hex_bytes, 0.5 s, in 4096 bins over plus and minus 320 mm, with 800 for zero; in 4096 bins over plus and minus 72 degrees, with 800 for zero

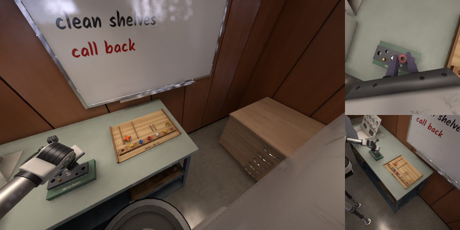R -461 511 241, -49 82 30, 52 0 85, 22. Base. Camera 635, 0 68 74, 100 0 0

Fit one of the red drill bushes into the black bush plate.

87D6108DC8877FD74CFFF800800800
